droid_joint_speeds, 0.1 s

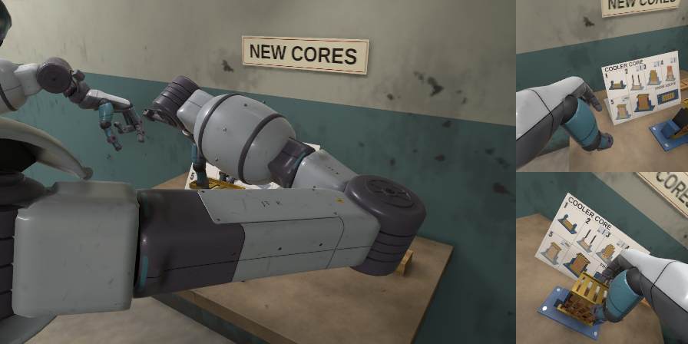R joints 104 33 -70 125 47 -102 79, 644 2 217, 0 0 -100, 100 0 0, 51, tips 22 21 153, 29 93 155, 6 93 154. L joints 95 83 -58 120 85 -55 46, 659 341 263, 0 -42 -91, -100 0 0, 37, tips 21 -18 153, 22 -98 155, 9 -54 92. Torso joints 415. Base. Camera -35 -603 612, 76 53 -38, 57 -82 -1

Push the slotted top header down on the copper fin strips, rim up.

[-0.01, -0.04, 0.00, -0.02, 0.02, -0.05, 0.05, 0.69, 0.000, 0.000, 0.000, 0.000, 0.000, 0.000, 0.000, 0.000, 0.000, -0.01, 0.01, -0.01, -0.02, 0.03, 0.03, -0.04, 0.68, 0.000, 0.000, 0.000, 0.000, 0.000, 0.000, 0.000, 0.000, 0.000, 0.000, 0.000, 0.000, 0.00]
